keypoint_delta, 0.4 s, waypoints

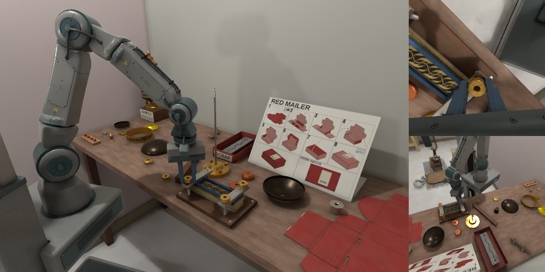R -66 447 689, 1 100 0, -99 1 -13, 27. Base. Camera 528, -1 40 92, 100 3 0

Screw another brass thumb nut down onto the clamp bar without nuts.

R502499502464501478526500518 B500500500
